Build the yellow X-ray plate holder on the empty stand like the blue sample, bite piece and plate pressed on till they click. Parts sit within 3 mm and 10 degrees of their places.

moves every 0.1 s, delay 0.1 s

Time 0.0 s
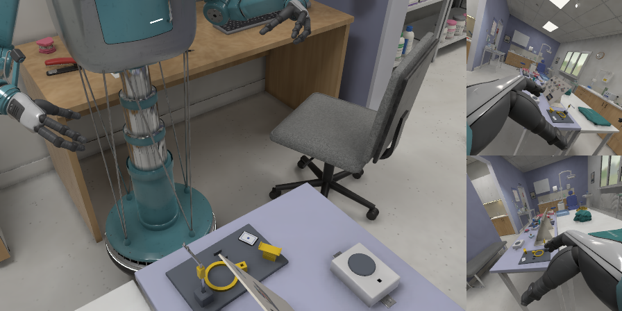C538 R418630437578557526536493407096t515488623i521606624m504606625e344624511 L532615522434536434435518574096t515512623i521394624m504394625e491627607

hold
B501502497
B504506489
B509511477
B514517466
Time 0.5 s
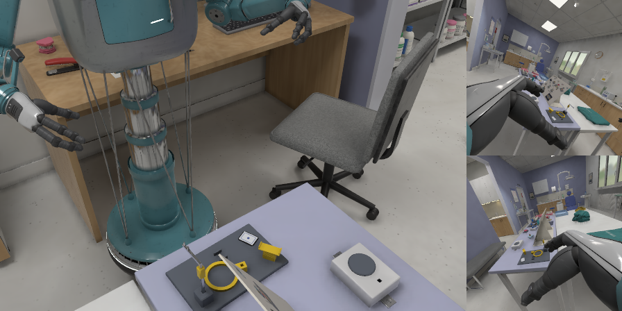C538 R417630437579557524534493406096t515488623i521606624m504606625e344624512 L533615519433536436437518576096t515512623i521394624m504394625e493627606

B518523456
B521527448
B525530440
B528533434
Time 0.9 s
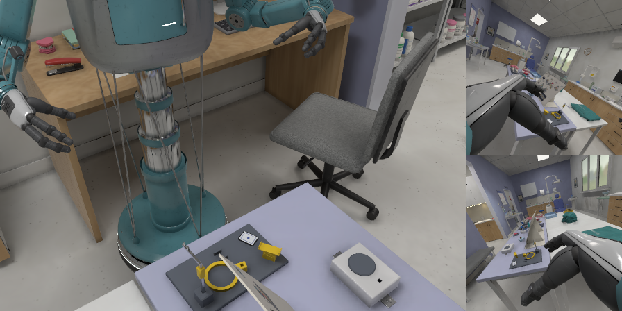C538 R413630437581557512520493402096t515488623i521606624m504606625e351624520 L539615501424536446449518584096t515512623i521394624m504394625e510627594

B530535429
B531536426
B531537424
B531537425
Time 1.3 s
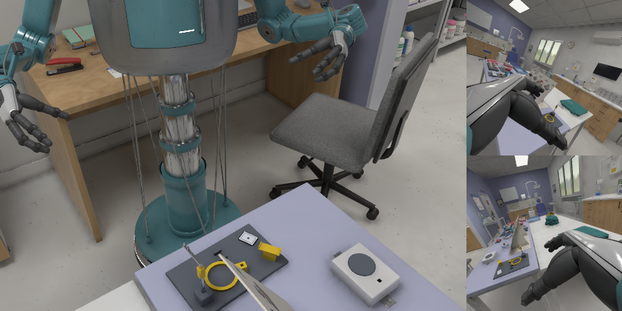C538 R405630437582557494497493400096t515488623i521606624m504606625e363624532 L543615471414536465469518593096t515512623i521394624m504394625e535627569

B531536427
B529534430
B527532435
B524529442
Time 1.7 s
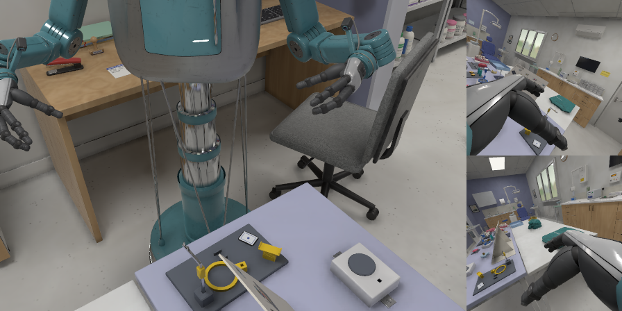C538 R398630439578557475475493403096t515488623i521606624m504606625e379624541 L540615441408536485491518598096t515512623i521394624m504394625e554627538

B520525451
B516520460
B512515469
B508510480
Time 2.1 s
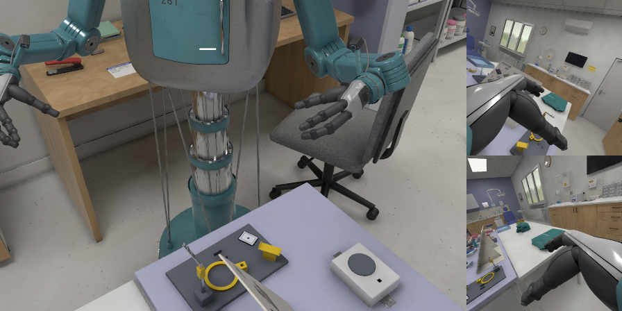C538 R394630440575557465462493408096t515488623i521606624m504606625e391624545 L535615424407536498504518598096t515512623i521394624m504394625e563627514

B503504491
hold
hold
hold
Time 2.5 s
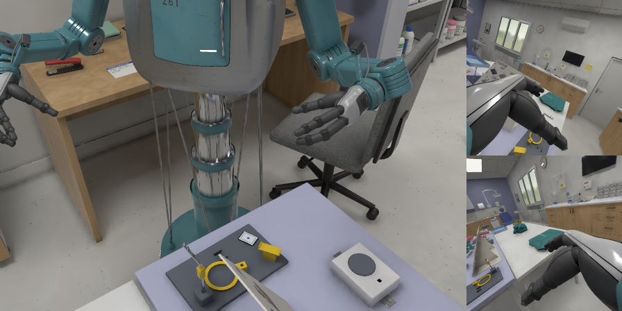C538 R393630442573557462459493409096t515488623i521606624m504606625e393624546 L532615419407536501508518598096t515512623i521394624m504394625e564627508

hold
hold
R500504500e494501503 L500504500e507501503
R500512500e487504507 L500512500e515505506
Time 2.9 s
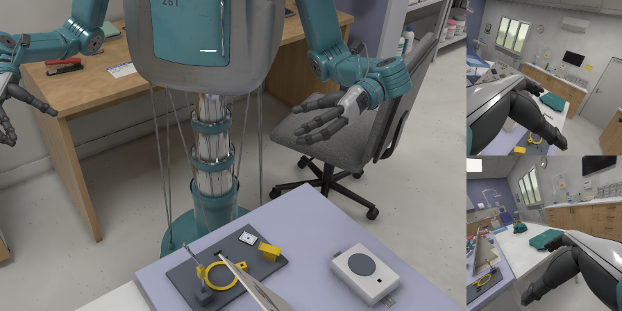C538 R393630441573557462459493409096t515488623i521606624m504606625e393624546 L533615419407536501508518598096t515512623i521394624m504394625e564627508

R500520500e484509509 L500520500e518510507
R500523500e484511508 L500523500e516513506
R500522500e485511507 L500522500e513514504
R499515500e485508506 L500515500e512512503
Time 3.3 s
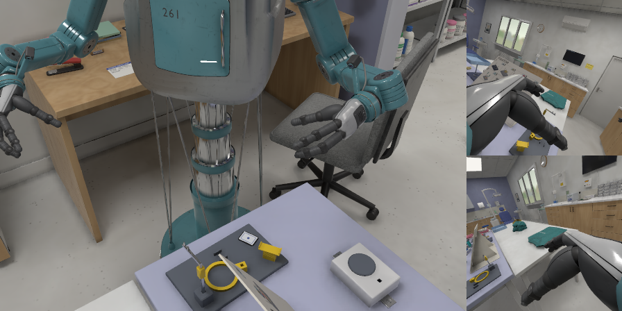C538 R393637441573557463459493409096t515488623i521606624m504606625e387627550 L533622419407536501508518598096t515512623i521394624m504394625e571630511

R500506500e487501505 L500506500e510504502
Re493497503 Le506499502
hold
hold
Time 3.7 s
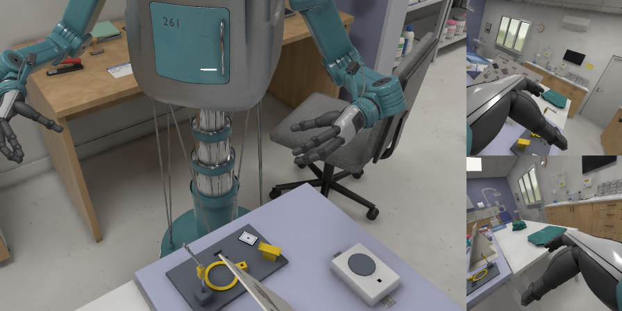C538 R393641441573557462459493409096t515488623i521606624m504606625e382629551 L533626419407536501508518598096t515512623i521394624m504394625e575633512

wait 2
Li499500500m500507500
Li497500500m500533494
Li495500500m501556473
Li495500500m502552457
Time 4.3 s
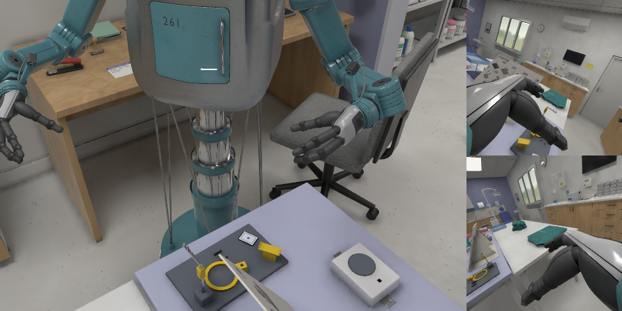C538 R393641441573557462459493409096t515488623i521606624m504606625e382628551 L533626419407536501508518598096t515512623i520394624m504405625e575633512

Lm502529460
Lm501509477
Lm500502491
Lm500501494
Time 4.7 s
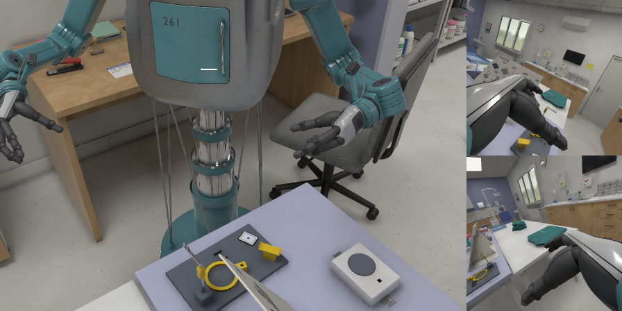C538 R393641441573557462459493409096t515488623i521606624m504606625e382628551 L533626419407536501508518598072t515512623i515395624m506456582e575633512

hold
hold
hold
hold
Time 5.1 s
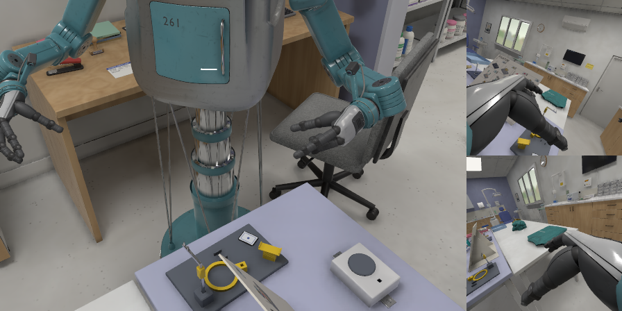C538 R393641441573557462459493409096t515488623i521606624m504606625e382628551 L533626419407536501508518598072t515512623i515395624m506457575e575633512

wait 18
L499501500i500502501
L496501497501499497500t500494502i500511502
L492503492502498493500t500489501i500517501
L485506485504496488500t500489501
L478511480505493482500t500488500i500510500
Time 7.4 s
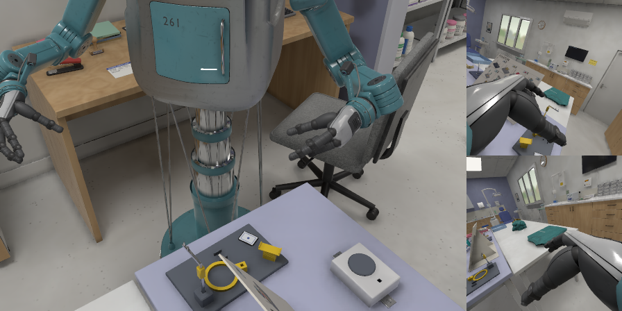C538 R393641441573557462459493409096t515488623i521606624m504606625e382628551 L530628417410543500507515599057t515505625i515409626m506457574e576632511

L473518476506492477500t500489500i500511500e503501472
L471523474506491474500t500488500i500513500e492506463
L471528473507490472500t500489500i500511500e482509458
L473532474507489472500t500490500i500505500e473510457
